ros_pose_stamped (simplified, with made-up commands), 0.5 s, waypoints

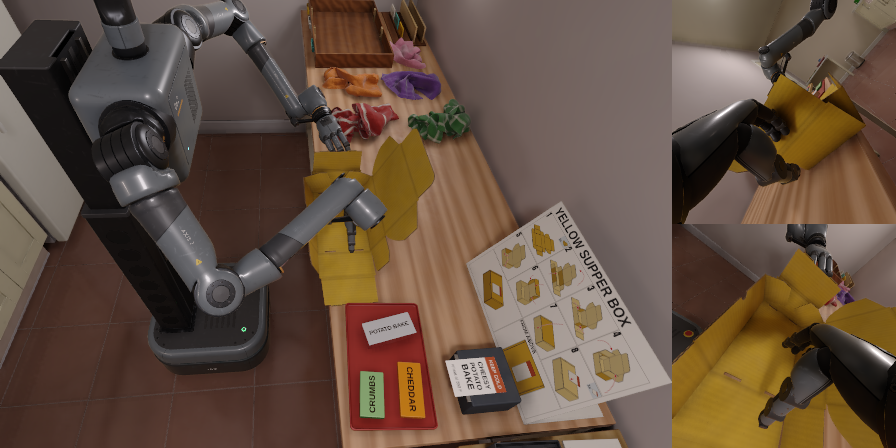R 517 -133 896, 0 -4 -100, 8 100 -4, 96, tips 17 -13 122, 29 105 124, 6 107 125, -18 107 121. L 504 144 912, 41 -51 -76, -7 81 -58, 48, tips 17 -15 123, 26 -79 125, 6 -79 125, -15 -79 121. Base. Camera 368 -780 1743, 10 62 -78, 99 -8 6
right_pose: {position: {x: 0.5166, y: -0.1332, z: 0.8956}, orientation: {x: 0.042, y: 0.999, z: -0.022, w: 0.003}}
right_gripper: {position: 0.0960}
right_thumb: {thumb_x: 0.0169, thumb_y: -0.0127, thumb_z: 0.1219}
right_index: {index_x: 0.0289, index_y: 0.1047, index_z: 0.1240}
right_middle: {middle_x: 0.0056, middle_y: 0.1067, middle_z: 0.1248}
right_ring: {ring_x: -0.0180, ring_y: 0.1071, ring_z: 0.1211}
left_pose: {position: {x: 0.5037, y: 0.1441, z: 0.9118}, orientation: {x: -0.098, y: 0.932, z: -0.292, w: 0.190}}
left_gripper: {position: 0.0480}
left_thumb: {thumb_x: 0.0166, thumb_y: -0.0146, thumb_z: 0.1234}
left_index: {index_x: 0.0265, index_y: -0.0791, index_z: 0.1250}
left_middle: {middle_x: 0.0056, middle_y: -0.0790, middle_z: 0.1246}
left_ring: {ring_x: -0.0155, ring_y: -0.0795, ring_z: 0.1210}
base: {forward: 0.0000, left: 0.0000, turn_left: 0.000}

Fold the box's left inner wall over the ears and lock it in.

right_pose: {position: {x: 0.5181, y: -0.1400, z: 0.8791}, orientation: {x: 0.013, y: 1.000, z: -0.024, w: 0.005}}
right_thumb: {thumb_x: 0.0170, thumb_y: -0.0128, thumb_z: 0.1220}
right_index: {index_x: 0.0296, index_y: 0.1061, index_z: 0.1238}
right_middle: {middle_x: 0.0056, middle_y: 0.1069, middle_z: 0.1248}
right_ring: {ring_x: -0.0184, ring_y: 0.1064, ring_z: 0.1211}
left_pose: {position: {x: 0.5038, y: 0.1437, z: 0.9117}, orientation: {x: -0.098, y: 0.932, z: -0.292, w: 0.190}}
left_gripper: {position: 0.0484}
left_thumb: {thumb_x: 0.0167, thumb_y: -0.0145, thumb_z: 0.1234}
left_index: {index_x: 0.0265, index_y: -0.0797, index_z: 0.1251}
left_middle: {middle_x: 0.0056, middle_y: -0.0781, middle_z: 0.1248}
left_ring: {ring_x: -0.0158, ring_y: -0.0795, ring_z: 0.1210}
